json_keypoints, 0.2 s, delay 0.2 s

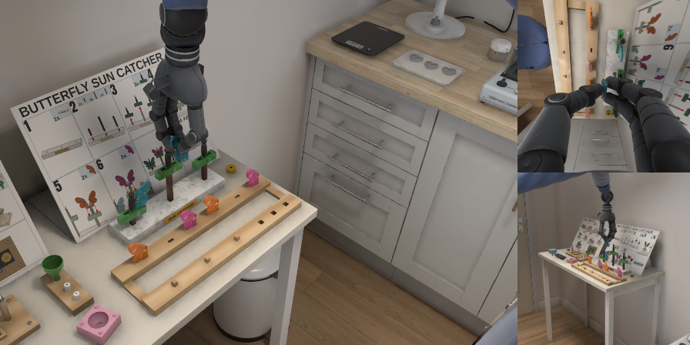R 808 146 215, 2 6 -100, 95 29 4, 0, tips 0 -12 176, 15 11 178, -15 10 178. Base. Camera 10 489 844, 65 -43 -63, -52 -85 6
{"arm": {"points": [805.1, 139.2, 335.3, 798.2, 143.1, 215.1, 817.3, 149.0, 215.9], "thumb": [0.0, -11.9, 176.1], "index": [15.2, 10.9, 177.8], "middle": [-15.2, 9.6, 177.9]}, "base": [0.0, 0.0, 0.000]}

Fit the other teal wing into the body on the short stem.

{"arm": {"points": [810.1, 234.7, 314.9, 803.0, 241.5, 194.9, 822.1, 247.5, 195.8], "thumb": [0.0, -1.8, 171.7], "index": [15.2, 3.1, 174.8], "middle": [-15.2, 1.4, 174.5]}}
